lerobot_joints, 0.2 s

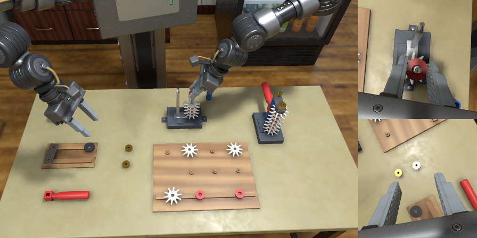R joints 109 60 -105 125 -56 6 -83, 485 -262 999, 25 43 -87, 87 -50 0, 47. L joints 101 32 -112 126 -43 9 -109, 380 84 921, -19 -46 -86, -92 38 0, 27. Torso joints 707. Base. Camera 1020 -176 1672, -57 19 -80, 29 96 2
{"right_j1.pos": 109.4, "right_j2.pos": 60.4, "right_j3.pos": -104.9, "right_j4.pos": 124.7, "right_j5.pos": -56.3, "right_j6.pos": 6.4, "right_j7.pos": -82.8, "right_grip.pos": 43, "left_j1.pos": 100.7, "left_j2.pos": 32.3, "left_j3.pos": -111.8, "left_j4.pos": 126.1, "left_j5.pos": -43.4, "left_j6.pos": 8.6, "left_j7.pos": -109.1, "left_grip.pos": 24, "t1.pos": 706.9, "forward.pos": 0.0, "left.pos": 0.0, "turn_left.pos": 0.0}

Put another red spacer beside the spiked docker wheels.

{"right_j1.pos": 109.6, "right_j2.pos": 60.5, "right_j3.pos": -104.8, "right_j4.pos": 124.7, "right_j5.pos": -56.4, "right_j6.pos": 6.5, "right_j7.pos": -82.7, "right_grip.pos": 43, "left_j1.pos": 97.5, "left_j2.pos": 31.6, "left_j3.pos": -114.1, "left_j4.pos": 124.4, "left_j5.pos": -41.8, "left_j6.pos": 5.7, "left_j7.pos": -112.1, "left_grip.pos": 0, "t1.pos": 705.8, "forward.pos": 0.1, "left.pos": 0.0, "turn_left.pos": 0.0}
